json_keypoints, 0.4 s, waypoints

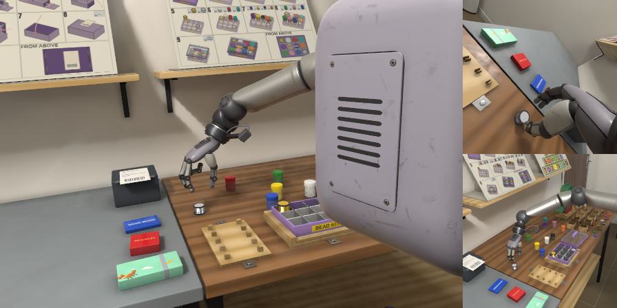R 606 -48 74, -1 0 -100, 25 97 0, 36, tips 12 15 105, 20 64 106, 6 64 105, -8 34 55. Base. Camera -136 309 367, 83 -50 -26, -53 -85 -7
{"arm": {"points": [607.3, -48.1, 194.0, 598.8, -74.9, 74.0, 613.1, -20.4, 74.0], "thumb": [12.5, 14.9, 104.6], "index": [20.4, 63.9, 105.7], "middle": [5.7, 64.0, 105.2], "ring": [-8.3, 33.6, 55.2]}, "base": [0.0, 0.0, 0.000]}

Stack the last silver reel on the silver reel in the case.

{"arm": {"points": [618.6, -39.9, 171.2, 611.1, -66.8, 51.0, 625.7, -11.9, 51.3], "thumb": [12.6, 15.0, 104.6], "index": [20.4, 64.0, 105.7], "middle": [5.7, 64.1, 105.1], "ring": [-8.3, 33.6, 55.1]}, "base": [-0.1, 0.1, 0.000]}
